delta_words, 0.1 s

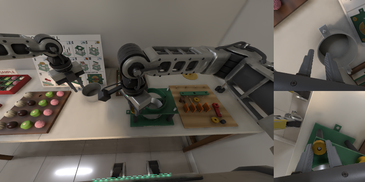R -9 318 182, 0 100 0, -61 0 79, 28. L -296 339 318, 0 100 1, 70 -1 71, 25. Base. Camera 1294, 0 75 66, 100 0 0

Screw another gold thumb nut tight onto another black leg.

R down 1 away 1 ccw 27 open 14 L right 0 B500500500
